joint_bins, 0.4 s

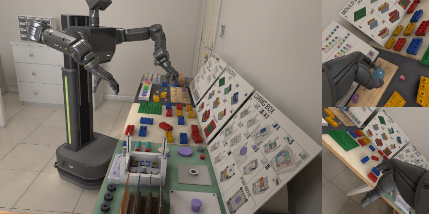R joints -35 107 24 80 131 -51 -43, 519 -485 167, 0 0 -100, 87 50 0, 81, tips 13 -10 103, 18 89 104, 3 90 105, -11 90 102, -24 88 86. L joints 105 17 -119 86 65 -57 84, 619 38 95, 1 0 -100, -100 -3 -1, 20, tips 13 -17 104, 13 -60 105, 5 -38 54, -8 -35 49, -18 -35 44. Torso joints 635. Base. Camera 1171 -1316 515, -39 85 -36, 90 44 8

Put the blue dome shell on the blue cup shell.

128 128 128 128 128 128 128 255 128 128 128 128 128 128 128 128 128 128 128 128 128 128 128 140 129 128 196 112 97 187 15 128 128 128 128 128 128 128 128 128 128 128 128 128 128 128 128 128 128 128
